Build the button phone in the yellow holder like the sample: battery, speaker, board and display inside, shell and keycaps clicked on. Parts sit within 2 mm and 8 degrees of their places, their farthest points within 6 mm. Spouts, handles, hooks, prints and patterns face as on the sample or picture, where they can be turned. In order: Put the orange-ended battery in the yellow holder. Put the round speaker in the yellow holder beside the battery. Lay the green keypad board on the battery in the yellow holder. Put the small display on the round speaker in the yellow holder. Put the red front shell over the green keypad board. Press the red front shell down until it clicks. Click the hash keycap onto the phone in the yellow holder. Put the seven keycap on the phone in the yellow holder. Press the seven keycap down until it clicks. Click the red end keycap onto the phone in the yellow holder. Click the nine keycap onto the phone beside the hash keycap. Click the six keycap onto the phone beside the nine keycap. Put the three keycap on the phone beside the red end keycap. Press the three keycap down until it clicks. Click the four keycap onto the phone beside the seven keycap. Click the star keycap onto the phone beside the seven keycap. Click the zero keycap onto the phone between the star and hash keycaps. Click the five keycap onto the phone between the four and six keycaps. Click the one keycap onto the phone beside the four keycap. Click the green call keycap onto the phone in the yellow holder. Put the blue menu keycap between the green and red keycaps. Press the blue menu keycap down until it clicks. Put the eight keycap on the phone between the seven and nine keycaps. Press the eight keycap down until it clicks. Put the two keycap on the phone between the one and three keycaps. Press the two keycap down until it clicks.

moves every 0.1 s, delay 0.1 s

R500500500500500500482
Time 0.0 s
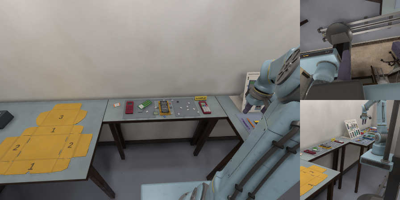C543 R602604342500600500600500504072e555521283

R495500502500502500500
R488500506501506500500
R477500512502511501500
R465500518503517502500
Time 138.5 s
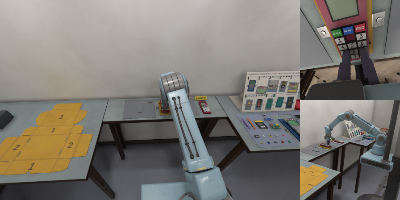C543 R522672415500600500600500503018e517573349

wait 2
R499498500
R500495500
R504495500500500498500
R508498500500500496500
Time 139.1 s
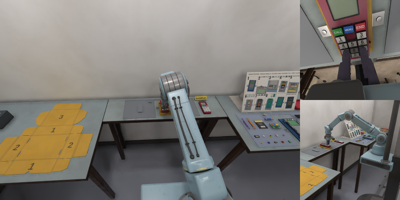C543 R522671415500600500600500503018e517573348

R507502500
R505505500500499498500
R503510501
R501514501
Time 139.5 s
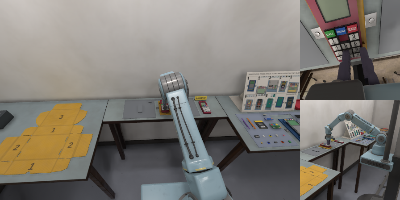C543 R525672415504600500600496504018e516573348

R501518500
R501523500
hold
R501524500
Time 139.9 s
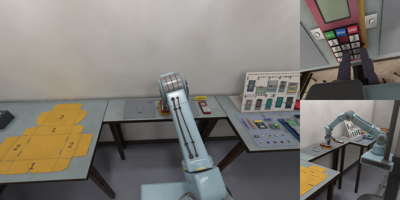C543 R525673416504600501600496504018e517574350

hold
hold
R501511500e495506501
R500500500
R500493500
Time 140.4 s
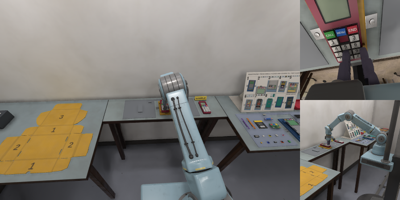C543 R525673415504600501600496504018e516574349

R502488500501502500497
R508485501501507500500
R518486502501514500500
R533490504501526501500
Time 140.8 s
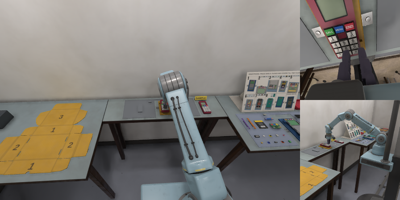C543 R527668415504600501600496499015e516571347

R545495505501536502500
R553502506501542502500
R556507506500545501500
R554513506500542501500
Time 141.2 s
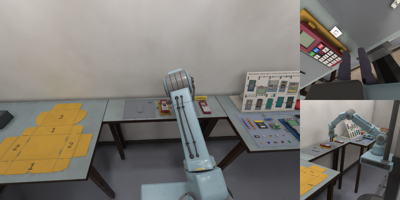C543 R545666417502600501587499451015e523572349

R551516505501539501500
R540515503501531501500
R525511502500520501500
R511506502500510501500
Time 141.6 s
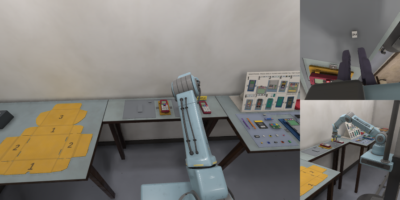C543 R565672418501600500547500412015e532581355

R504502501500503500500
hold
R499500500
R499502500
